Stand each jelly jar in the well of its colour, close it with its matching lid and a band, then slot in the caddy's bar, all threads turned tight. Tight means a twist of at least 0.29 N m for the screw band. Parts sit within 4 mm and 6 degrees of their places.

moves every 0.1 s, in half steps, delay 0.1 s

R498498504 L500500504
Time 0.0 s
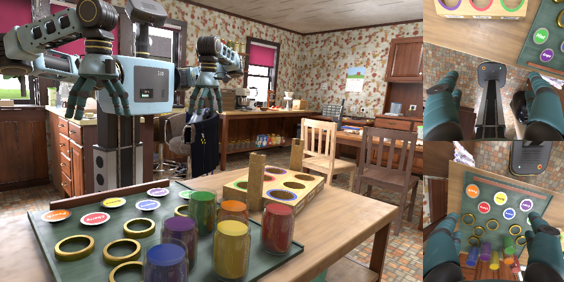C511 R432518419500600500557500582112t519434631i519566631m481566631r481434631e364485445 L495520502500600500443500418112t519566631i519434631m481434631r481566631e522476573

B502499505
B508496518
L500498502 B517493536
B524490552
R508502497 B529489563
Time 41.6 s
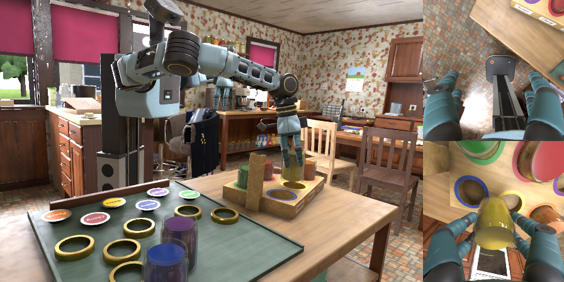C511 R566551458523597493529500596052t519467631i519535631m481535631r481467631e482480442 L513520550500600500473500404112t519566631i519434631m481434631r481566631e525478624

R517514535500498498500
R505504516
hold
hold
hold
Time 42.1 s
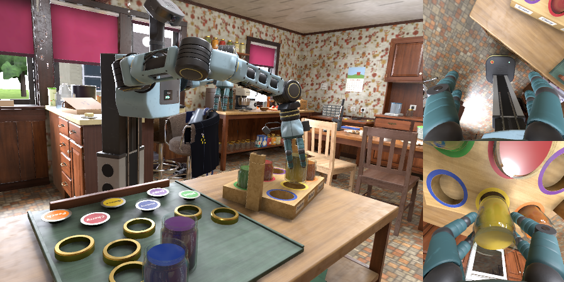C511 R569554464523597493528500596052t519467631i519535631m481535631r481467631e485481445 L513520550500600500473500404112t519566631i519434631m481434631r481566631e524478624

hold
hold
R496496498
hold
R496496498
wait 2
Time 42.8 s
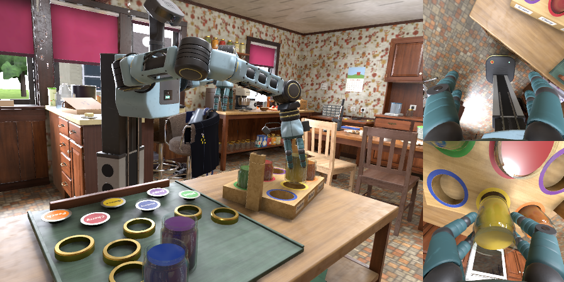C511 R569554463524597493528500596052t519467631i519535631m481535631r481467631e484482445 L513520550500600500473500404112t519566631i519434631m481434631r481566631e524478624

R496504500
R496510498
R496518498
R496520498
R496524500
R496526502
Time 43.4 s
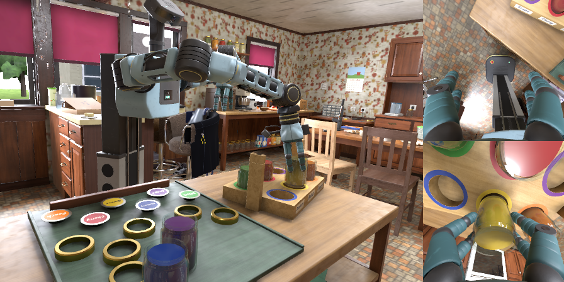C511 R569557463524597494528500596052t519467631i519535631m481535631r481467631e485483445 L513520550500600500473500404112t519566631i519434631m481434631r481566631e524478624

R498530502
R498530500
R498524500
R496518500
hold
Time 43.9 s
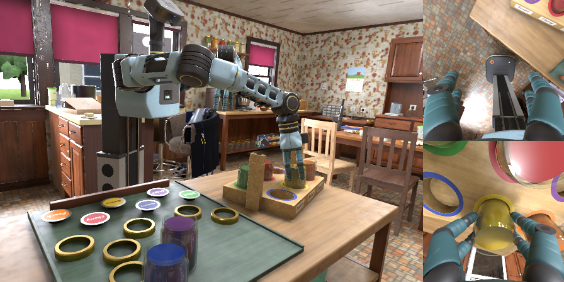C511 R569564463523597494528500596052t519467630i519535631m481535631r481467631e486487446 L513520550500600500473500404112t519566631i519434631m481434631r481566631e524478624

hold
hold
R498506500t500511498i500482497m500483497r500517497
Rt500501500i500501500m500501500r500501500
R496502502t500498500i500502500m500502500r500498500
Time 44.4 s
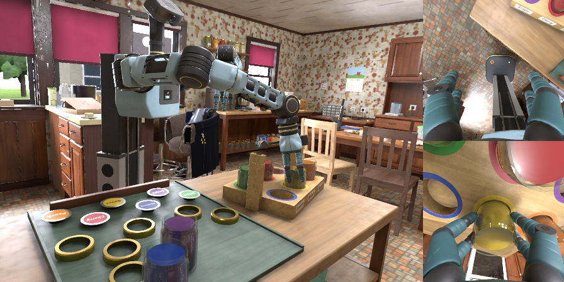C511 R569565463524597494528500596053t519467630i519536631m481536631r481466631e486487446 L513520550500600500473500404112t519566631i519434631m481434631r481566631e525478624

R496494502t500496500i500504500m500504500r500496500
R498476502t500489500i500509500m500509500r500489500
R498452500t499486500i500512499m500513499r500486499
R492428495500498500500t499490501i500508500m500508500r500489500
R483418485500496502500t499496501r500495500
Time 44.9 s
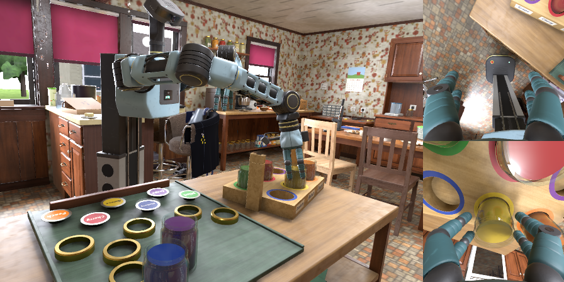C511 R569558463524597493528500596078t519453631i519547631m481547631r481453631e485484445 L513520550500600500473500404112t519566631i519434631m481434631r481566631e524478624

R465420461500488504500
R447428438500482506500t500501500m500499500r500501500
R434434421500476506500
R425438413502472506500
R421440410501472508500e424482444
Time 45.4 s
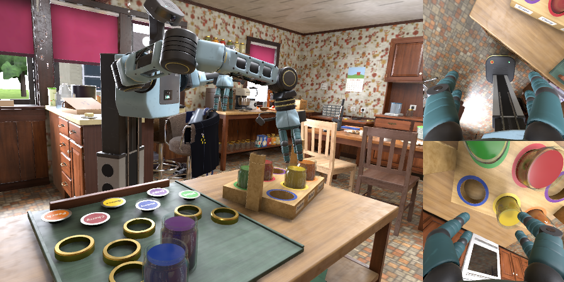C511 R558543451522598497515500599078t518453631i519548631m481547631r481453631e473477434 L513520550500600500473500404112t519566631i519434631m481434631r481566631e524478624

R419444406501472508500e424488450
R418456404501470508500e426494455
R416470400501468508500
R414484398499468510500
R412496398499468510500
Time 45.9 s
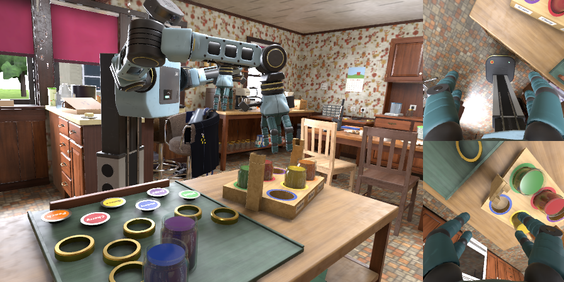C511 R541534430517599502492499600078t518453631i519548631m481547631r481453631e455477423 L513520550500600500473500404112t519566631i519434631m481434631r481566631e525478624

R412506398497468510500
R412514398497468508500
R414520398497470508500
R414526400497470508500
R414528400497470508500
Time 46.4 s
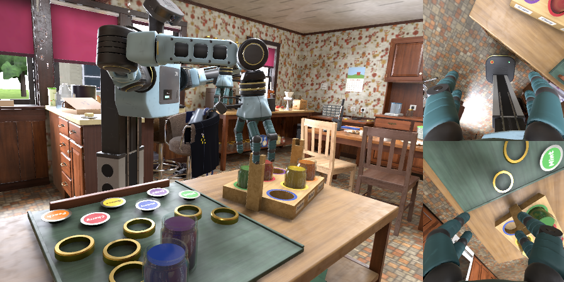C511 R524536410511599504471500596078t518453631i519548631m481547631r481453631e443481419 L513520549500600500473500404112t519566631i519434631m481434631r481566631e525478624

R414528402497468508500
R414528402495468508500
R414528402494470506500
R414528402494470506500
R415528404494470506500
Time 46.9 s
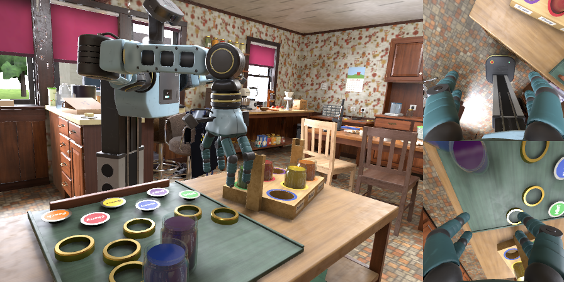C511 R504543386505600503448500586078t518453631i519548631m481547631r481453631e432487417 L513520549500600500473500404112t519566631i519434631m481434631r481566631e525478624

R417526406494470506500
R421526410494472506500
R434526425494476504500
R450524444494482504500
R472516468
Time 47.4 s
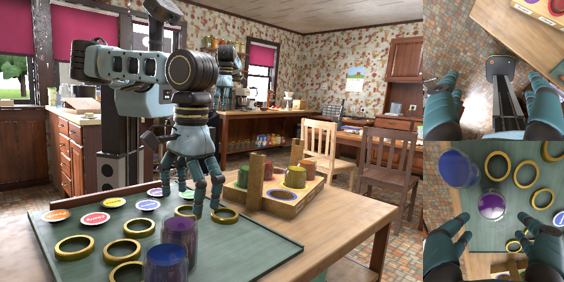C511 R488550368501600501432500574078t518453631i519548631m481547631r481453631e429489417 L513520549500600500473500404112t519566631i519434631m481434631r481566631e524478624

hold
R496500498498498500500
hold
hold
R498512502
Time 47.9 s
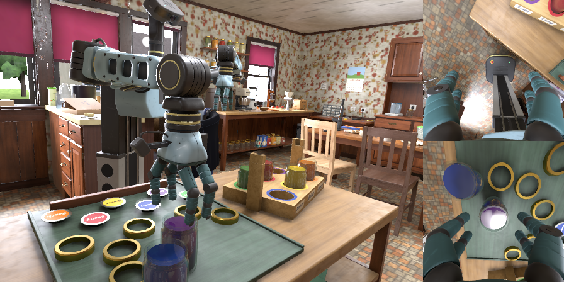C511 R487551366500600500431500572078t518453631i519548631m481547631r481453631e429490417 L513520549500600500473500404112t519566631i519434631m481434631r481566631e524478624

R498526502
R498542502
R498548504
R500550504
R498546504
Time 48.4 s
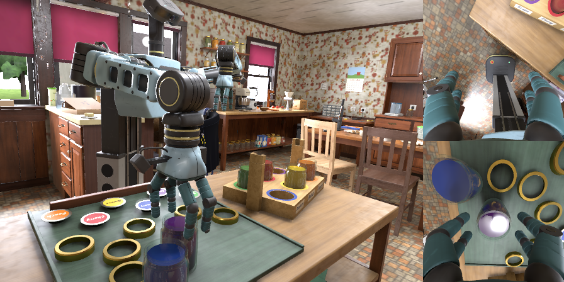C511 R487559366500600500431500572078t518453631i519548631m481547631r481453631e430491416 L513520549500600500473500404112t519566631i519434631m481434631r481566631e525478624

R498538502
R498526502
R498512502
hold
hold
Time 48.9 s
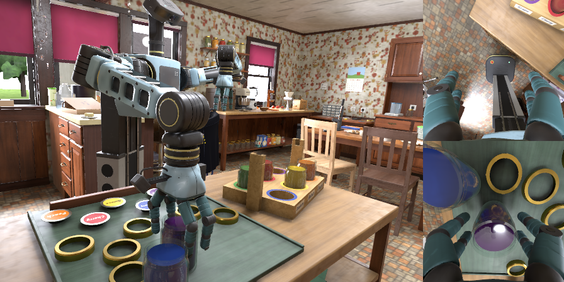C511 R487565366500600500431500572078t518453631i519548631m481547631r481453631e432492416 L513520549500600500473500404112t519566631i519434631m481434631r481566631e524478624

R498498502
hold
Rt500505500i500495500m500494500r500506500
R498498504498502500500t500511500i500489500m500488500r500512500
R498498504498504500500t500511500i500489500r500512500
R498498504500506500500t500511500i500489500m500489500r500512500
R498498502500506500500t500510500i500488500m500490500r500511500
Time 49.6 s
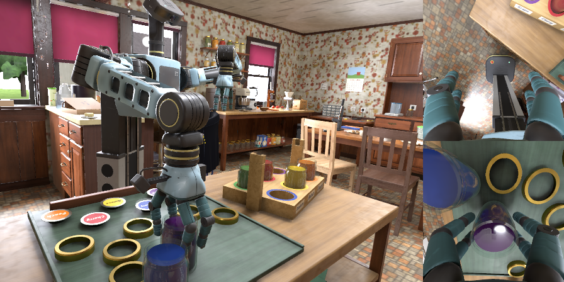C511 R487565366500600500432500573057t518465631i519537631m481537631r481464631e431492416 L513520549500600500473500404112t519566631i519434631m481434631r481566631e525478624

R498498502500506500500t500501500i500495500m500501500r500500499
R498496502t500504499i500493499m500492499r500507499
R498494502500504500500t500513497i500480496m500478496r500520496
R500490504t500522494i500468490m500466490r500533490
R505474514t500523494i500466489m500465489r500535489
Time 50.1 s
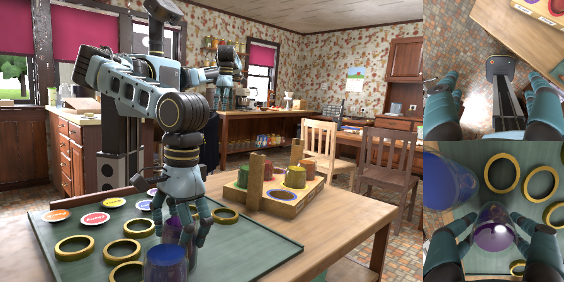C511 R487565366500600500434500575052t519467631i519535631m481535631r481466631e432492417 L513520549500600500473500404112t519566631i519434631m481434631r481566631e525478624

R512456529
R526440556t500521494
R540428581500498500500
R549424597
R554424604
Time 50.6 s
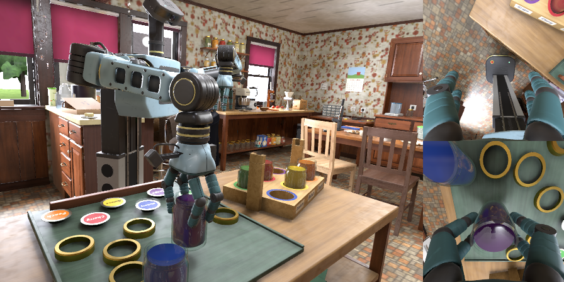C511 R493554377500600499434500575050t519468630i519534631m481535631r481467631e427491417 L513520549500600500473500404112t519566631i519434631m481434631r481566631e524478624

R554424606
R556424606
R554424606502498500500
R554424608e536470503
R554422608
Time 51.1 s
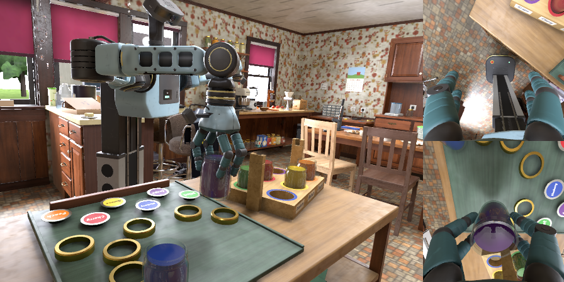C511 R505538399500600499434500575050t519468630i519534631m481535631r481467631e431487417 L513520549500600500473500404112t519566631i519434631m481434631r481566631e525478624

R556424608500498500500
R556430610
R559438612
R561454616
R563470620502498500500e572468523
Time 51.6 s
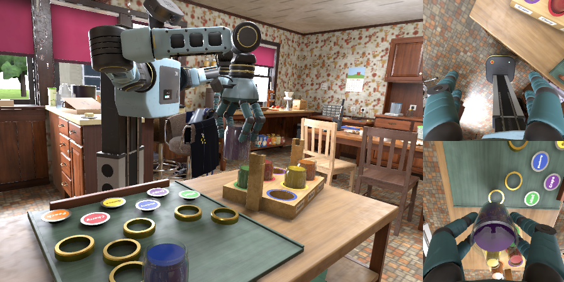C511 R518525422500600499433501574050t519468630i519534631m481535631r481467631e442480419 L513520549500600500473500404112t519566631i519434631m481434631r481566631e525478624

R564484624e576468528
R564492624e581470534
R564496626
R564500626
R564506624502498498500
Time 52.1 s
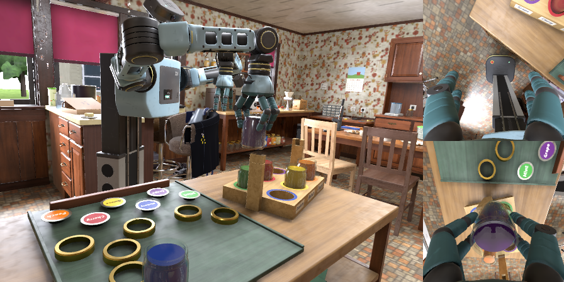C511 R533523448499600499433500574050t519468630i519534631m481535631r481467631e460474426 L513520549500600500473500404112t519566631i519434631m481434631r481566631e525478624

R563516622
R563526620
R563534620500498498500
R561538620
R561540618e581512588
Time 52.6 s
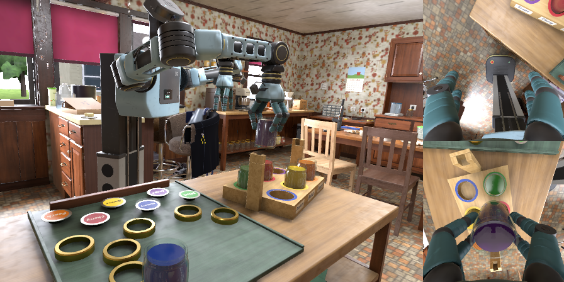C511 R547529473500600499432500573050t519468630i519534631m481535631r481467631e478474440 L513520550500600500473500404112t519566631i519434631m481434631r481566631e525478624

R559540618502498500500e576514597
R561538616
R556536608502498498500
R549536595
R533552566
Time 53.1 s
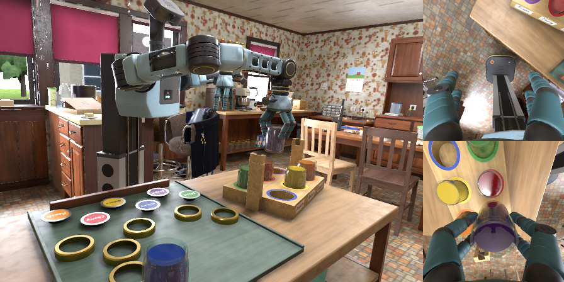C511 R560538497499600500431499572050t519468630i519534631m481535631r481467631e492479461 L513520550500600500473500404112t519566631i519434631m481434631r481566631e525478624

R517568539
R505576514t499520495i501467489m501466489r501533489
R500570502i501467489m501466489r501533489
R498546498i501467489m501466489r501533489
Ri501467489m501466489r501533489
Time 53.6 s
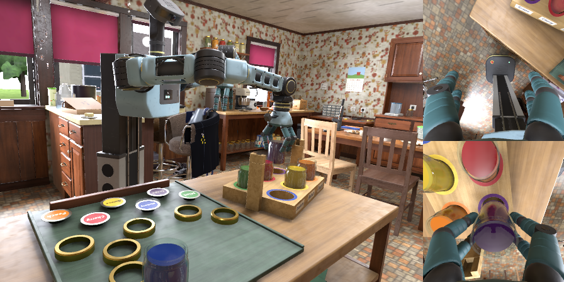C511 R563553502500600500431500572050t519468630i519534631m481535631r481467631e495486466 L513520550500600500473500404112t519566631i519434631m481434631r481566631e525478624

Ri501467489m501466489r501533489
Ri501467489m501466489r501533489
Ri501467489m501466489r501533489
Ri501467489m501466489r501533489
Ri502467489m502466489r502533489
R498496498i502467489m502466489r502533489
Ri502467489m502466489r502533489
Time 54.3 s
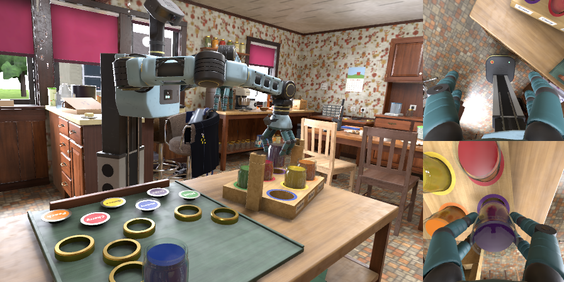C511 R563554502500600500431500572050t519468630i519534631m481535631r481467631e495487466 L513520550500600500473500404112t519566631i519434631m481434631r481566631e524478624

R496496498i502467489m502466489r502533489
R496496498i502467489m502466489r502533489
Ri502467489m502466489r502533489
Ri502467489m502466489r502533489
Ri502467489m502466489r502533489
R496500498i502467489m502466489r502533489
R496508498i502467489m502466488r502533489
R498514498i502467489m502466488r502533489
R498520498i502467489m502466489r502533489
